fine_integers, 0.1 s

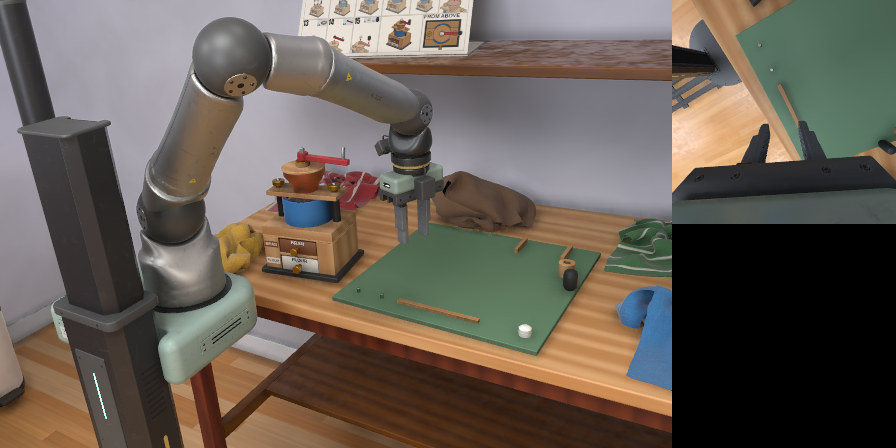R 288 -344 171, 0 1 -100, 92 -39 0, 38. Base. Camera -669 -827 649, 76 52 -39, 53 -84 -8
28784,-34393,17062,-26110,-17373,-29,3804,0,0,0

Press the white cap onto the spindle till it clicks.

28858,-39126,14762,-26819,-16363,74,3804,1,2,0
